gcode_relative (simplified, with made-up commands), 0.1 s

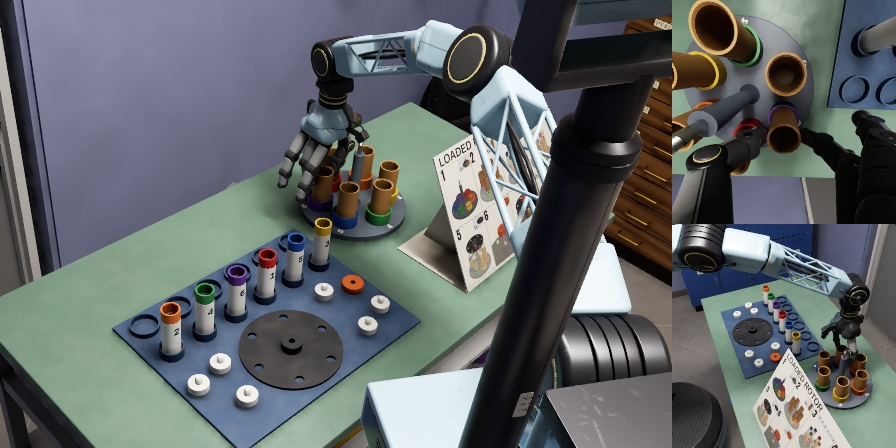R 947 78 974, 0 0 -100, -51 86 0, 37, tips 0 -31 175, 30 97 176, 0 29 178, -30 94 176. Camera -465 525 2007, 74 -26 -62, -25 -96 10

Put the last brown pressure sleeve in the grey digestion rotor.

G91 G1 X0.3 Y0.1 Z1.4 A0.0 B0.0 C0.0 S39.2
